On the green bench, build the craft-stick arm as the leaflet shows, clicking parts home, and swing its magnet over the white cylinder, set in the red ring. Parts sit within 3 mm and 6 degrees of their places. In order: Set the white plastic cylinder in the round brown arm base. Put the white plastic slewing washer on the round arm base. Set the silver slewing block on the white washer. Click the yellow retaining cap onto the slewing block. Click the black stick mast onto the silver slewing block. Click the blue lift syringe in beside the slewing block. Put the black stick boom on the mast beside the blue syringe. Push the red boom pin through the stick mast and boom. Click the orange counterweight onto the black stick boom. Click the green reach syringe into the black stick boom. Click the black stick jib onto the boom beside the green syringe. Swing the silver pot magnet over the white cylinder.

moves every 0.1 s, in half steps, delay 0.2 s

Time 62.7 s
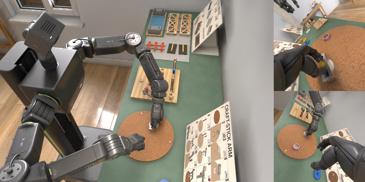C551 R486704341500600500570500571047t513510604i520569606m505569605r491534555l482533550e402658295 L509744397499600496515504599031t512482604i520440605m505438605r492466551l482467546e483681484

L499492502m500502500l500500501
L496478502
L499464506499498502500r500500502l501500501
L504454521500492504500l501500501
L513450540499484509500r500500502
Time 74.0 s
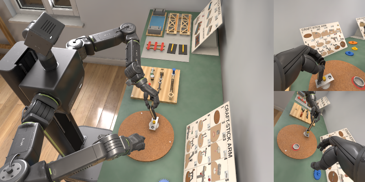C551 R486704341500600500570500571047t513510604i520569606m505569605r491534555l482533550e402658295 L505715400498581442406518529010t513471604i520448605m505449605r492466548l482466544e475681508

hold
hold
hold
L498500503
L500500504
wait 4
L496500502501498498500
L492502505503494495500
L492506505504494493500
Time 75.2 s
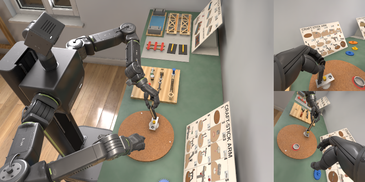C551 R486704341500600500570500571047t513510604i520569606m505569605r491534555l482533550e402658296 L505716400498581442406519529010t513471604i520448605m505449605r492466548l482466544e475681508

L493510503
L496510502m499511495r500499499l500499499
L497512501
L497508501
L494506499
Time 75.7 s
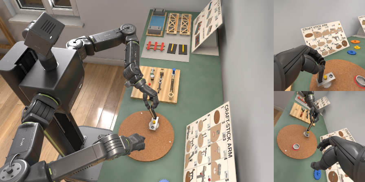C551 R486704341500600500570500571047t513510604i520569606m505569605r491534555l482533550e402658296 L505717401502582443406521527010t513471604i520448605m505449605r492465547l482465543e475682507

L496502500499500502500
L501500503497500505500
L506498506494500510500
L511498509493500512500
L513498510492500514500e496490507
